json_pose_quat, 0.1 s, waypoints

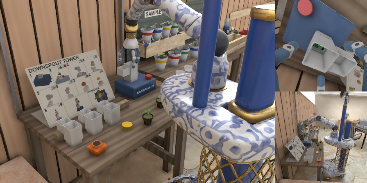R 629 54 184, 0 3 -100, -28 96 2, 100, tips 0 -58 147, 50 29 147, -50 29 147. Base. Camera -640 733 710, 78 -44 -45, -49 -87 0
{"arm": {"position": [0.629, 0.054, 0.184], "rotation": [0.002, -0.140, 0.990, 0.012], "gripper": 0.100, "thumb": [0.000, -0.058, 0.147], "index": [0.050, 0.029, 0.147], "middle": [-0.050, 0.029, 0.147]}, "base": [0.000, 0.000, 0.000]}

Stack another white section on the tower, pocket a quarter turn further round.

{"arm": {"position": [0.581, 0.098, 0.207], "rotation": [-0.004, 0.000, 1.000, 0.011], "gripper": 0.099, "thumb": [0.000, -0.057, 0.147], "index": [0.051, 0.029, 0.147], "middle": [-0.051, 0.029, 0.147]}, "base": [0.001, 0.000, 0.000]}
